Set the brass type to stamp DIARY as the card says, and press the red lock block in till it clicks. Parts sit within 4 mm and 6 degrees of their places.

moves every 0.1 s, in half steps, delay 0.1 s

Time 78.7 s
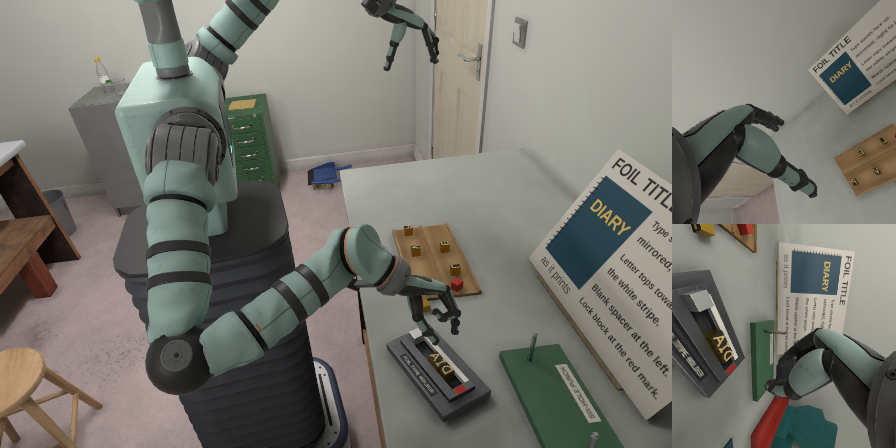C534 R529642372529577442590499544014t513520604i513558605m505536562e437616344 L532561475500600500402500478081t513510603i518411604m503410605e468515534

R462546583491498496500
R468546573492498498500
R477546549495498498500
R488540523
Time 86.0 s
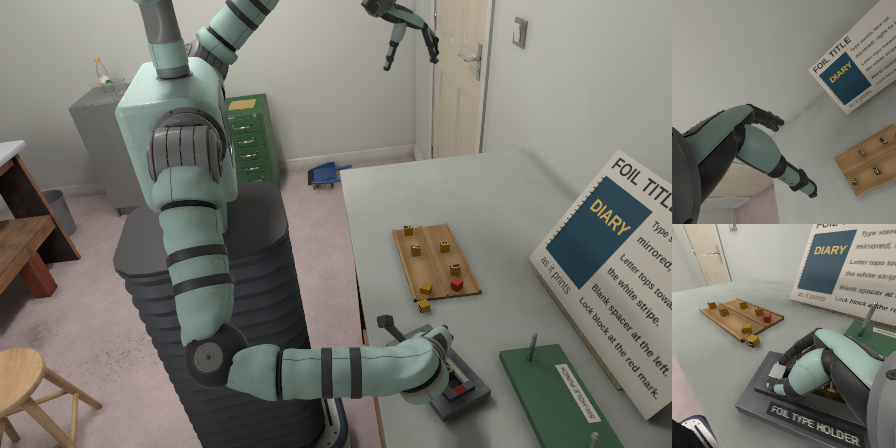C534 R523665388468571563591504542015t513521605i513559605m505537552e445623351 L531561475500600500402500478081t513510603i518411604m503410605e468515534

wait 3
R498494501
R498482501e500500500
R497468504497498499500t500498500i500500501m500500502
R500456512490488494500i501498501m500500505
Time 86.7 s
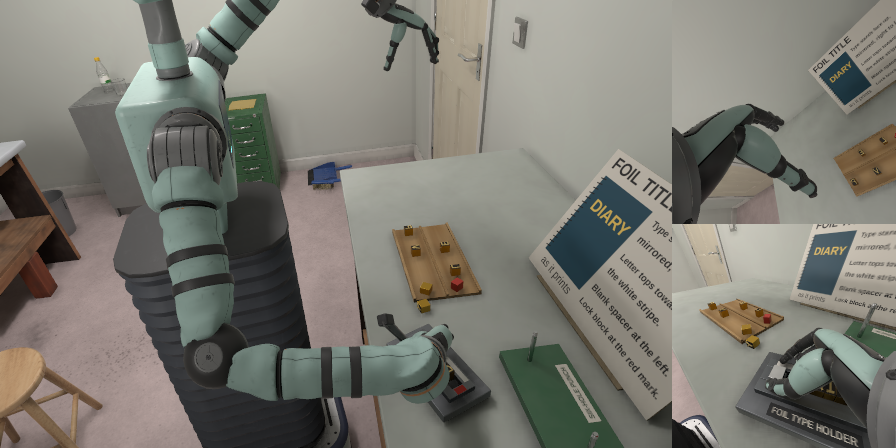C534 R523663387468571563591504542016t513521605i512563605m505537552e444623351 L532561475500600500402500478081t513510603i518411604m503410605e468515534

R501450522480478488500t500497500
R502458529472470483500i500498500m500500505
R503472530470466480500m500500505
R503480533471464477500
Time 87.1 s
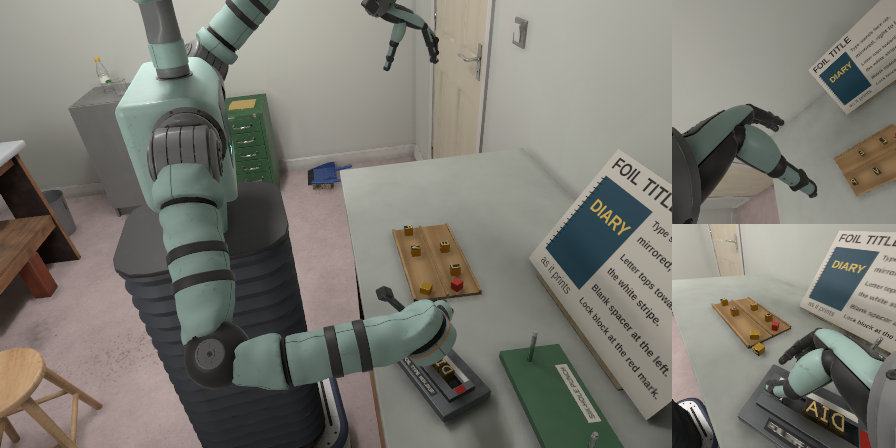C534 R524655391466582547584504555018t513519604i513561606m505537557e448618347 L531560475500600500402500478081t513510603i518411604m503410605e468515534

R502482531475464475500m500500502
R501486530475464473500m500500501
R499488531476464470500m500500501
R499488531479464471500e514510513
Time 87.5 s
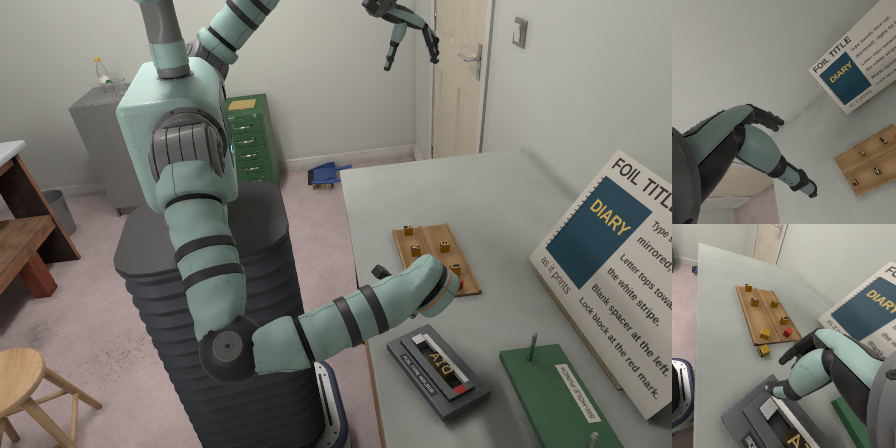C534 R525652397474595519566503575018t513518604i512561606m505537561e453616347 L532561475500600500402500478081t513510603i518411604m503410605e468515534

R499490531481464470500
R499494531483464466500
R498496529485464465500
R496500530489464465500
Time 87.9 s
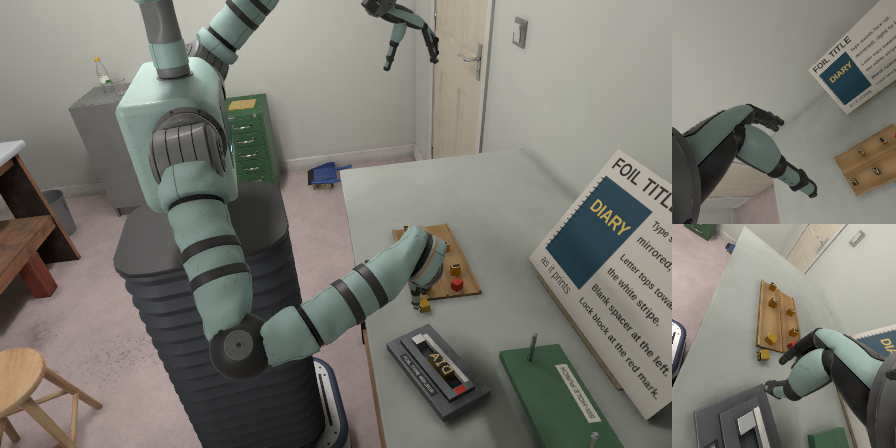C534 R526651402496600499543503590018t513518604i512561606m505537562e455618350 L532561475500600500402500478081t513510603i518411604m503410605e468515534

R496502530491464464500
R497504527493464463500
R498506524496464464500e477530524
R498508524498464464500e475532528
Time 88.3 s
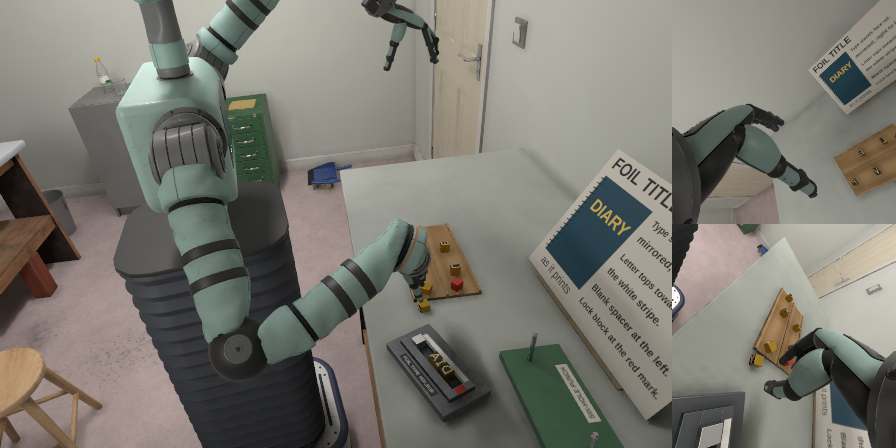C534 R527652408525597494517501599018t513518604i512561606m505537562e452623353 L532561475500600500402500478081t513510603i518411604m503410605e468515534

R498510524500464463500
R499510523503464461500
R498514522504464463500
R498534517504470470500
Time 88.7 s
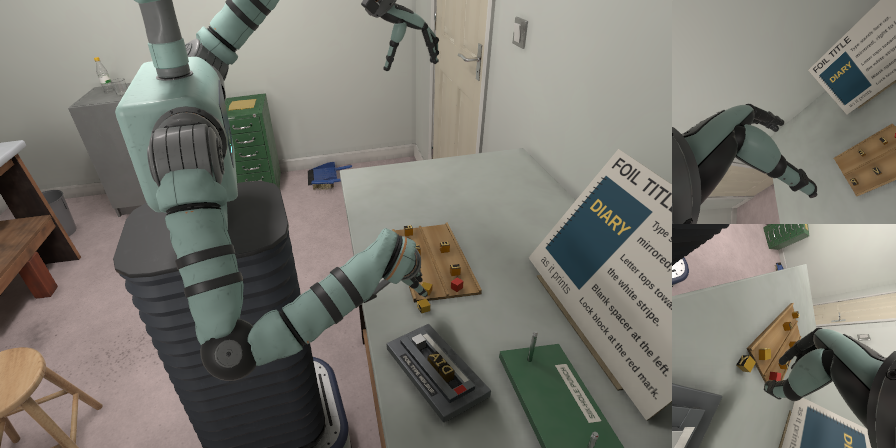C534 R528654414551586506489500599018t513518604i512561606m505537562e446630359 L532561475500600500402500478081t513510603i518411604m503410605e468515534

R499552514506478478500e475528537
R499552510505488488500e482524533
R497542504e489514522
R497524502
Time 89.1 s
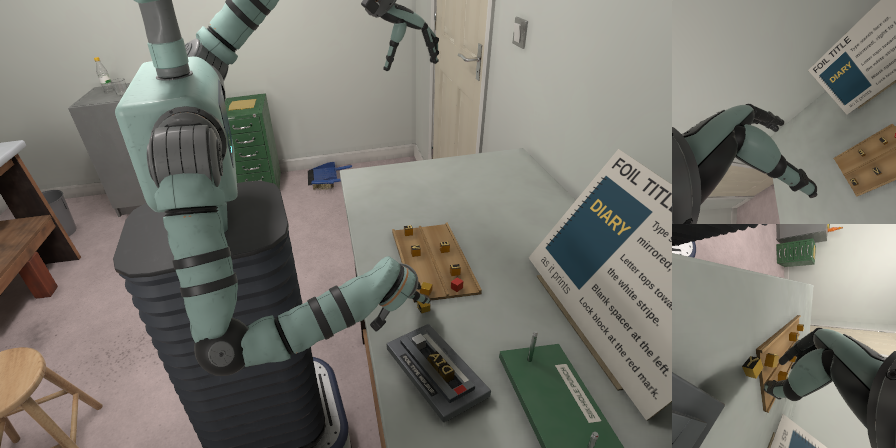C534 R528664417563576519472499596018t513518604i512561606m505537562e441635366 L532561475500600500402500478081t513510603i518411604m503410605e468515534

hold
hold
hold
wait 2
R500496500
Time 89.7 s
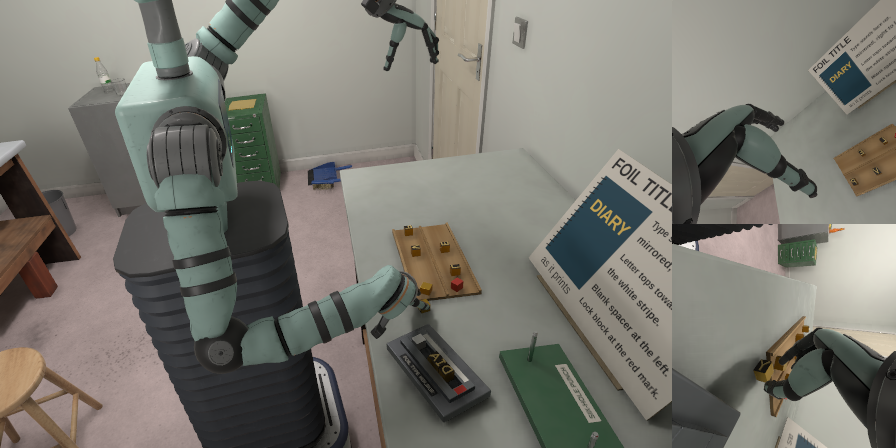C534 R528668417563576518472500596018t513518604i512561606m505537562e440636367 L532561475500600500402500478081t513510603i518411604m503410605e468515534

hold
hold
R499504498499498498500
R500508496499496498500
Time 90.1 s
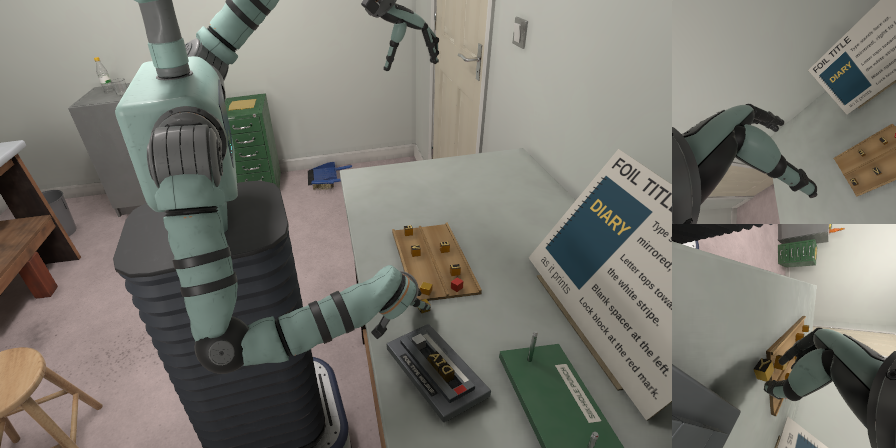C534 R529668417563576518472500596018t513518604i512561606m505537562e441636367 L532561475500600500402500478081t513510603i518411604m503410605e468515534

R498510497
R497512499t500502500i500498500
R498510501t500504499i501494499
R499506498t500502500i500496500
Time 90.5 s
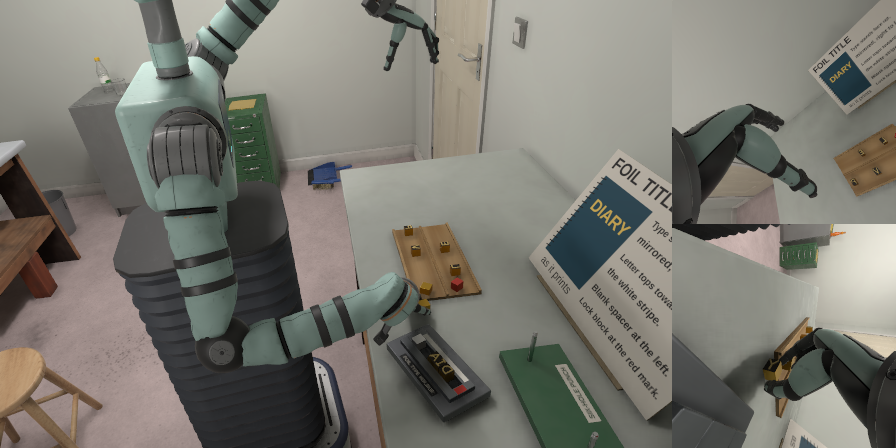C534 R529671416563575519470500596017t513519604i513560606m505537562e440636368 L532561475500600500402500478081t513510603i518411604m503410605e468515534

R499504498t500501500
R498502501t500505499i500495499m500500499
R498500501t500510498i501490497m500500497
Rt501511498i502489497
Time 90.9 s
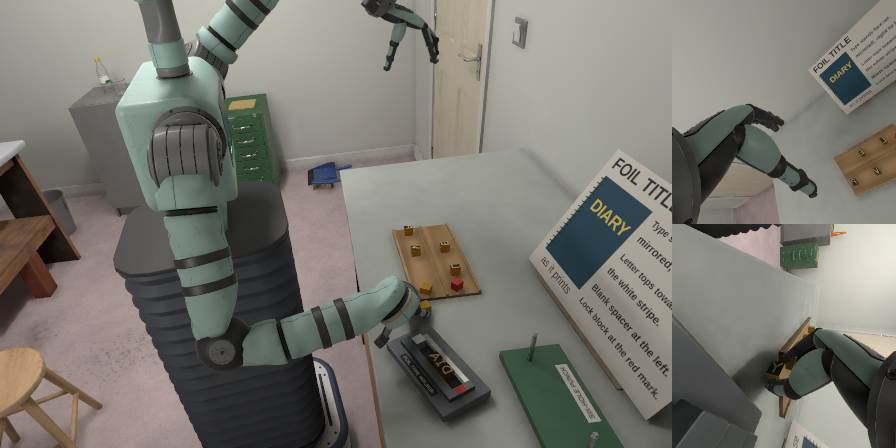C534 R529672416563575519470500596011t513523604i513555605m505537561e440636368 L532561475500600500402500478081t513510603i518411604m503410605e468515534

Rt500499501i500502501m500500501
Ri500501501m500499503
Rt500503499i500496499m500500502
Rt501508498i501491497m500500498
Rt501511497i502488496m500500497
Ri501490497
Rm500500497
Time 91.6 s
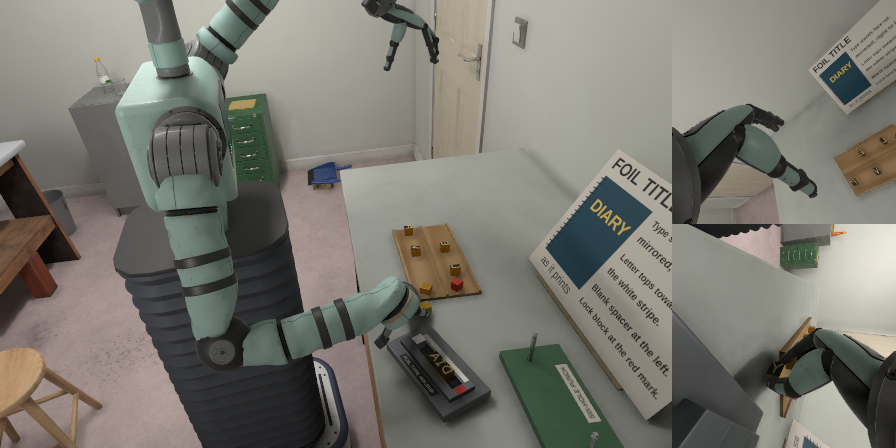C534 R529672416563575519471500596008t513524604i513553605m506537559e440636368 L532561475500600500402500478081t513510603i518411604m503410605e468515534

hold
Rm500500497
hold
R497494502m500500498
R497480502
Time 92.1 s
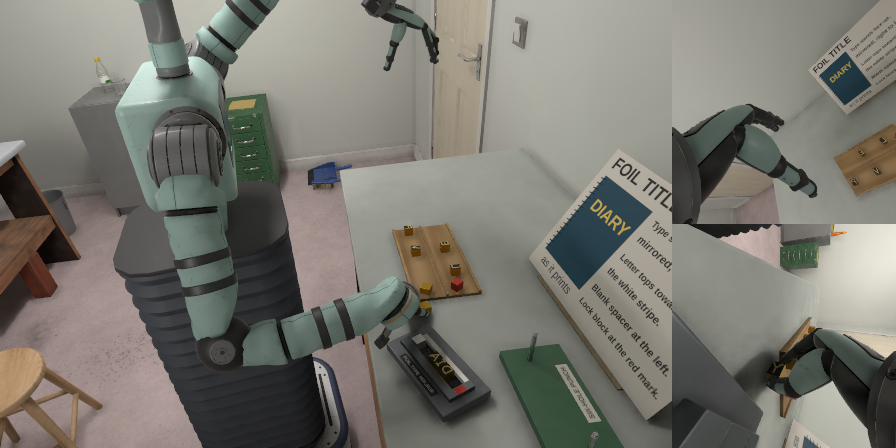C534 R529672416563575519471500596008t513524604i513553605m506537556e440636368 L532561475500600500402500478081t513510603i518411604m503410605e468515534

R498460501t500509498i501492498m500500498
R497434499499502503500
R498416497499506507500m500501498e521476468
R499430489496516518500t500508498e527474466
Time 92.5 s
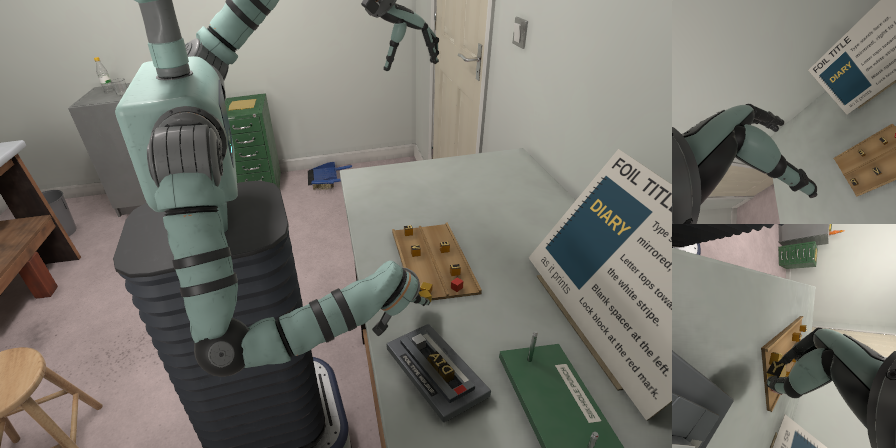C534 R529662415562577518472500596008t513524604i513554605m506537554e442634364 L532561475500600500402500478081t513510603i518411604m503410605e468515534

R499454482493528532500e535468464
R501470477494534538500e537466468
R501478474497536539500e534466471
R500484472499536539500e532468475
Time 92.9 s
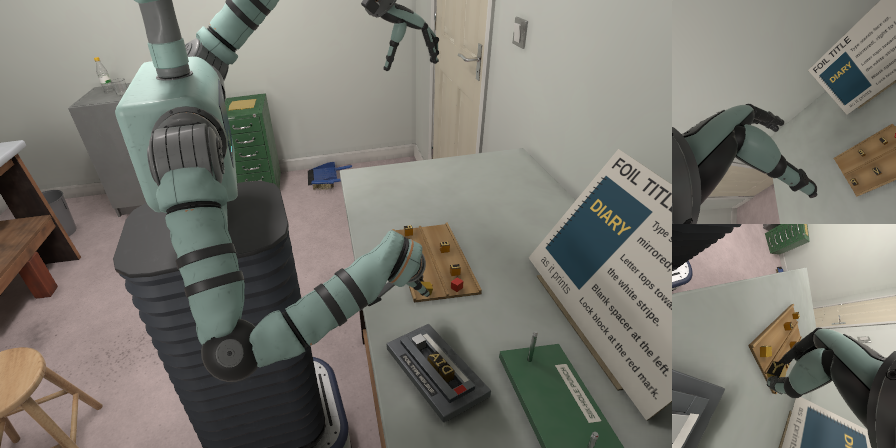C534 R528653410544590503493500600009t513524604i513554605m506538553e448627357 L532561475500600500402500478081t513510603i518411604m503410605e468515534

R500486472502536540500
R500486472505534538500
R500488472507534537500
R500492472510536538500
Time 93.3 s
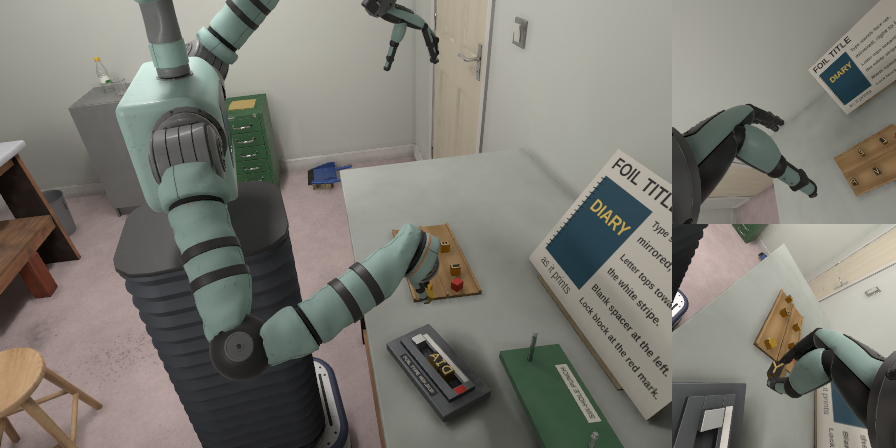C534 R528651403515599497521500598009t513524604i513554605m506538553e455620351 L532561475500600500402500478081t513510603i518411604m503410605e468515534

R500494472512536537500
R499496470513534536500
R498498469518534536500
R500502468519536533500
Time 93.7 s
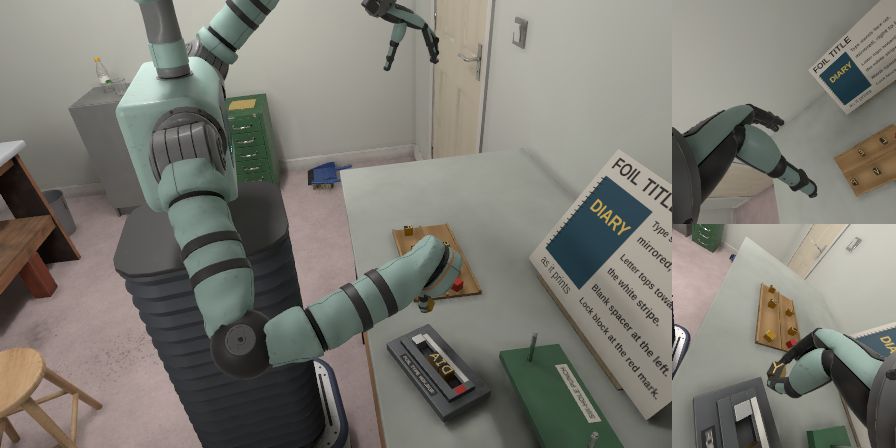C534 R528651397486599507546500589009t513525604i513554605m506538553e457614347 L532561475500600500402500478081t513510603i518411604m503410605e468515534

R499504466520536532500e492500498
R497506467524536530500
R496508468527536528500
R496508468528534525500
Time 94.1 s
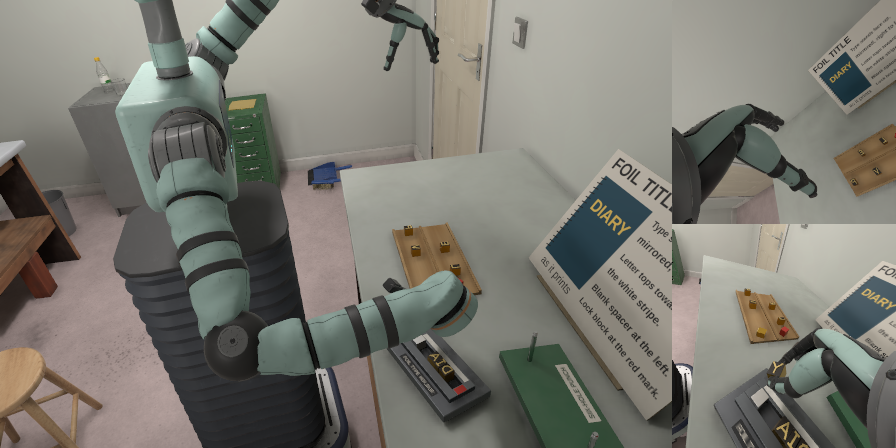C534 R527652390468589531569500572009t513525604i513554605m506538553e456613346 L532561475500600500402500478081t513510603i518411604m503410605e468515534

R496510468528534525500
R497510470528532521500
R496510472526530518500
R494518481520522512500
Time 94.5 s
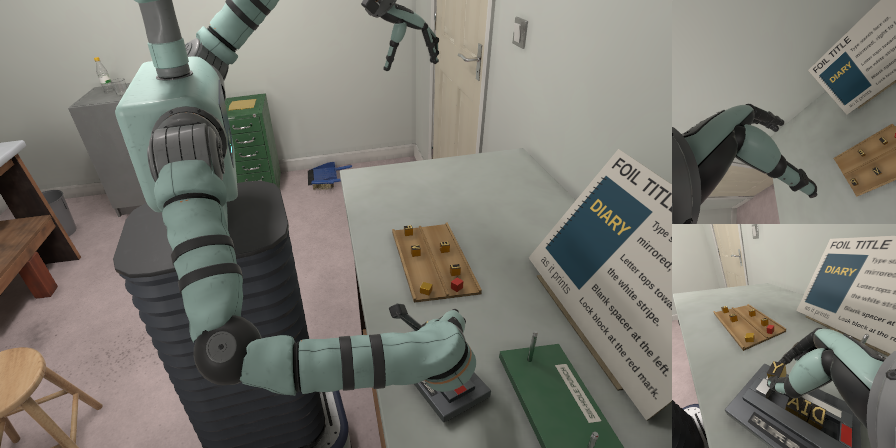C534 R527655384464573559585500552009t512525604i513554605m506538553e452615346 L532561475500600500402500478081t513510603i518411604m503410605e468515534

R494526490513512507500
R496516497504506503500
R498502501500502500500
hold
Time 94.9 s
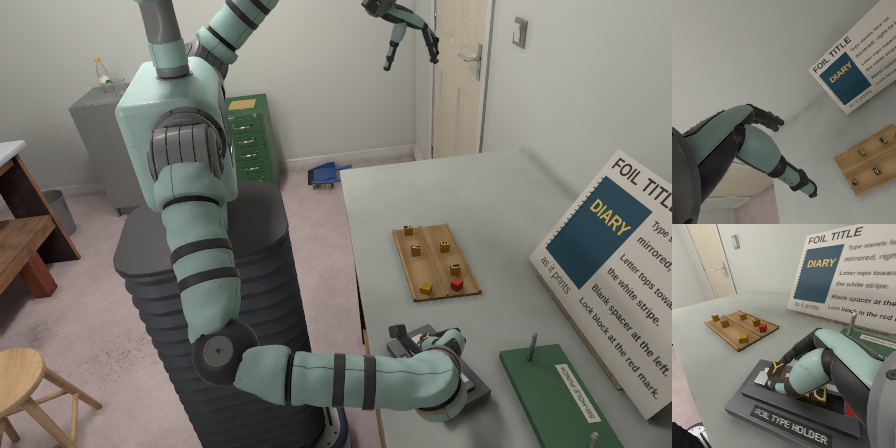C534 R526659382466566567590500544009t512525604i513554605m506538553e450618348 L532561475500600500402500478081t513510603i518411604m503410605e468515534

hold
R498496501499500498500
R497500499506502490500
R496504500512504480500
R497506502508502486500
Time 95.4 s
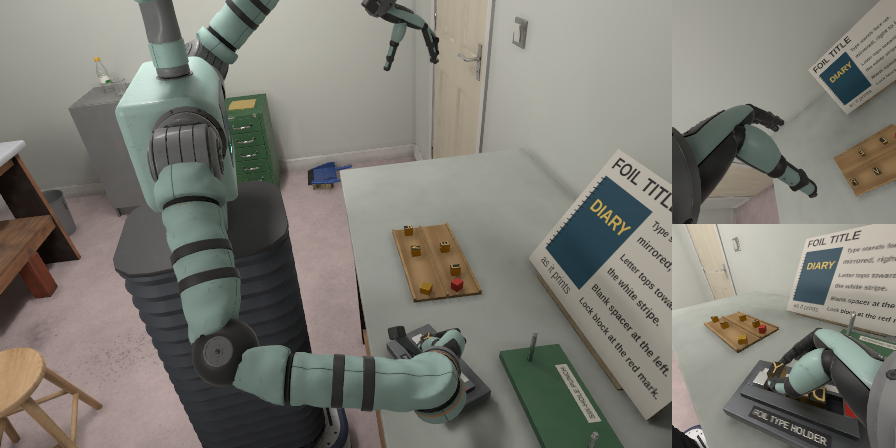C534 R527659381469565569590496544009t512525604i513554605m506538553e449619349 L532561475500600500402500478081t513510603i518411604m503410605e468515534

R497508502
R497508502
R497506502
R498506501
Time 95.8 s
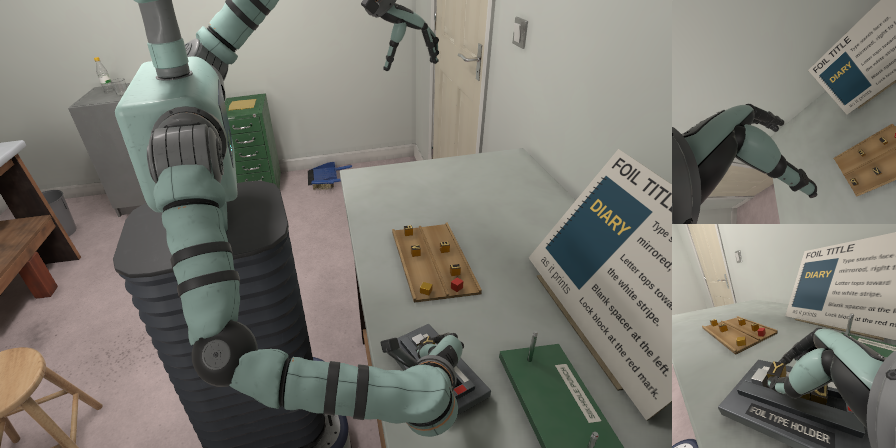C534 R526662381474564572590489543009t512525604i513554605m506538553e448622351 L532561475500600500402500478081t513510603i518411604m503410605e468515534

R496504500
R493500499
R495500498497500506500
R498502501491500517500
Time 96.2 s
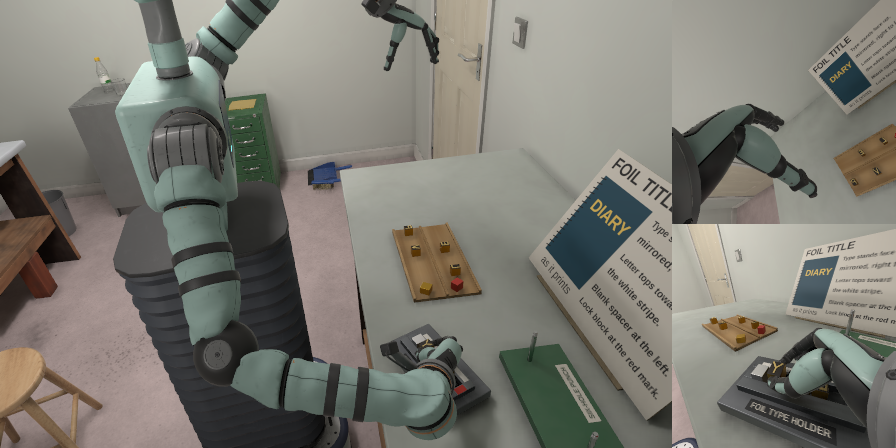C534 R526663381474565572590489543009t512525604i513554605m506538553e448622351 L532561475500600500402500478081t513510603i518411604m503410605e468515534

R502504499489500518500
R504502495492500511500
R505498493497500506500
R504496491
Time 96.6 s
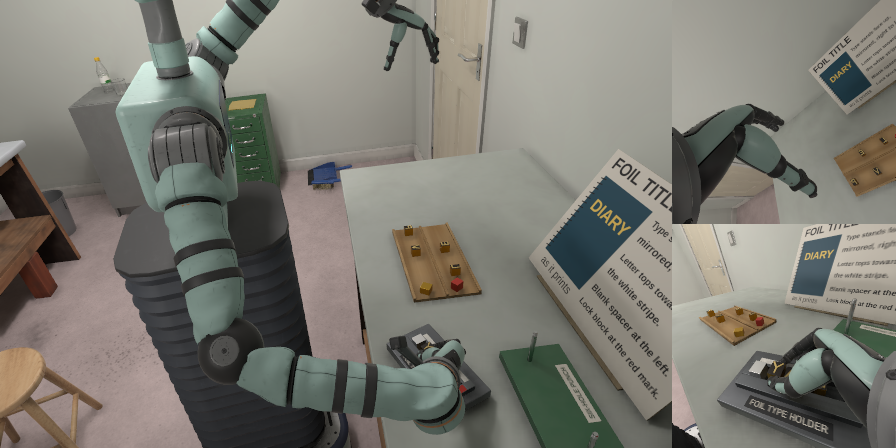C534 R527665381467565568590501543008t512525604i513554605m506538553e451620350 L532561475500600500402500478081t513510603i518411604m503410605e468515534

R502496492
R502496495
R498496501
R495496507
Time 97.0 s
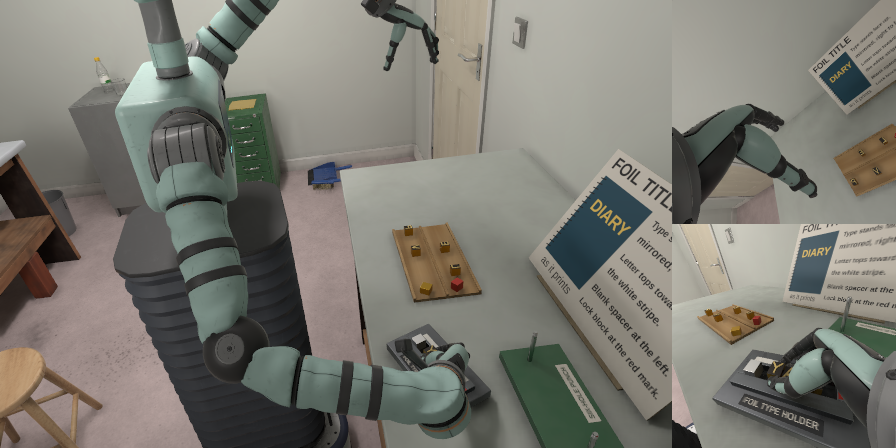C534 R528665379466565568590503543008t512525604i513554605m506538553e453619350 L531561475500600500402500478081t513510603i518411604m503410605e468515534

R492496511
R492496511
R492496511
R491496512
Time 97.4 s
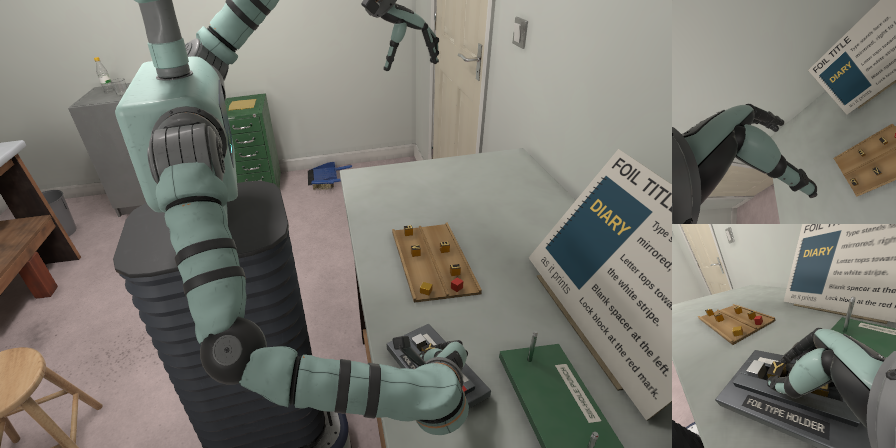C534 R527665380466565568590503543008t512525604i513554605m506538553e452619350 L532561475500600500402500478081t513510603i518411604m503410605e468515534

R493496513
R492496511
R492496511
R493496508
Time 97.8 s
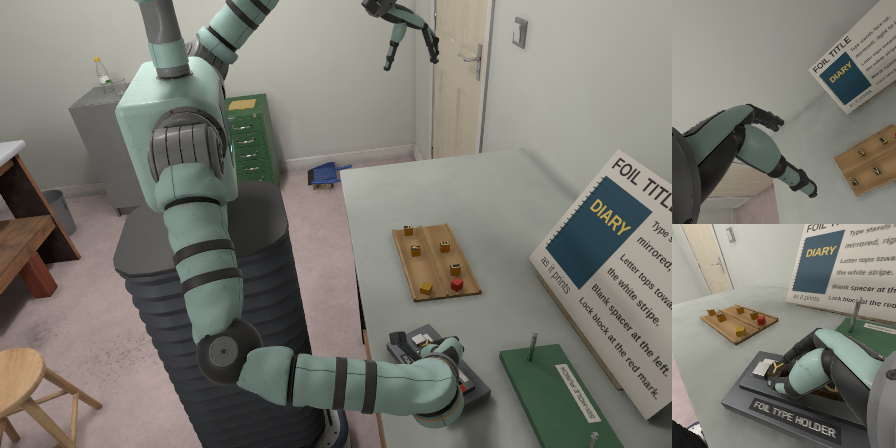C534 R526665383466565568590503543008t512525604i513554605m506538553e450620350 L532561475500600500402500478081t513510603i518411604m503410605e468515534

R496496505
hold
hold
Rt501505499i501494499
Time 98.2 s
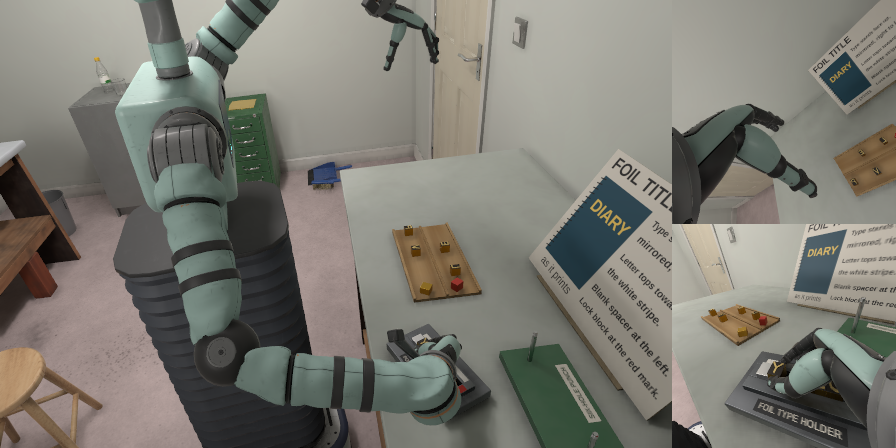C534 R525665384466565568590503543008t512525604i513554605m506538553e449620350 L532561475500600500402500478081t513510603i518411604m503410605e468515534

R497498502t500501500i500498500
Rt500499500i500501500
Rt500499500i500502500
Rt500498500i500502500
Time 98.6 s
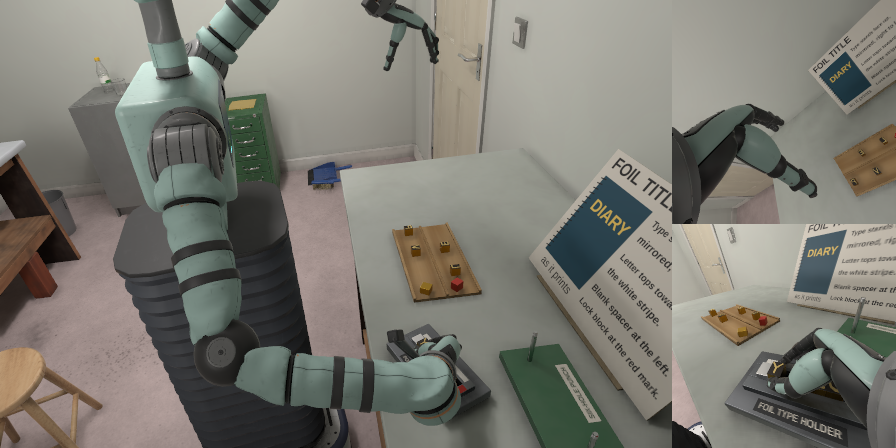C534 R525665383466565568590503543010t512523604i513555605m506538553e449620350 L532561475500600500402500478081t513510603i518411604m503410605e468515534

Rt500498500i500503500
Rt500496500i500504500
Ri500505500
Rt500497500
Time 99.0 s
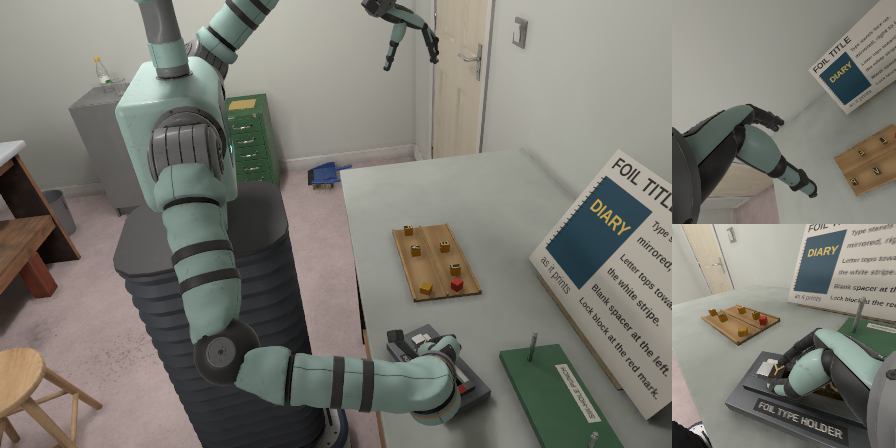C534 R525665384466565568590503543014t512521604i513557605m506538553e449620350 L532561475500600500402500478081t513510603i518411604m503410605e468515534

Ri499504500
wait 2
R498496501t500501500
hold
R499492503
R499478503i500501500
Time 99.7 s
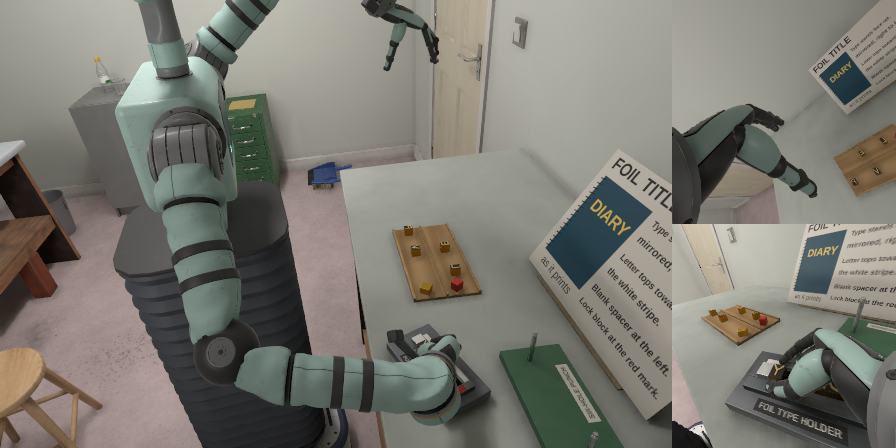C534 R525664384466565568590503543017t512520604i512561605m506538553e449620350 L532561475500600500402500478081t513510603i518411604m503410605e468515534

R498462505496498497500t500499500m500499503
R498450522483492491500i500499500m500499506
R501448538471488484500i500499500m500498506
R502460549462484478500t500499500m500500505
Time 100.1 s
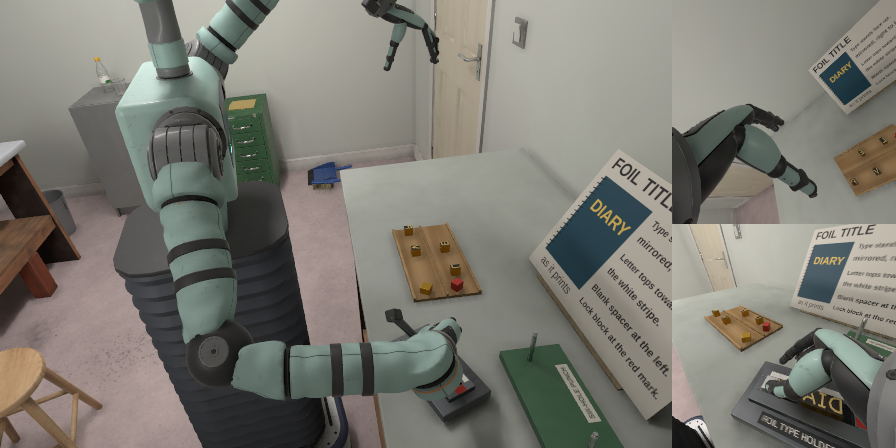C534 R526657386466573560589503546017t512519604i512561605m506537557e448617347 L532561475500600500402500478081t513510603i518411604m503410605e468515534

R503472554458482475500m500500504
R504478555459482472500e517492497
R503484554461480471500e521498504
R503486554461480471500m499500501e523500508
